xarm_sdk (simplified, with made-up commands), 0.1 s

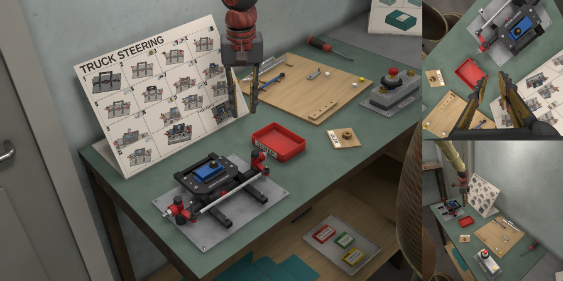R 529 244 1031, -1 0 -100, 55 83 0, 30. Base. Camera -200 773 1621, 68 -40 -61, -55 -83 -7
arm.set_servo_cartesian([528.7, 244.1, 1031.0, -179.8, -0.3, 146.4])
arm.set_gripper_position(196)
base.move(0.0, 0.0, 0.0)

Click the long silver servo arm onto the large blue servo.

arm.set_servo_cartesian([539.8, 216.9, 1030.2, -179.7, -0.4, 155.9])
base.move(0.2, 0.0, 0.0)
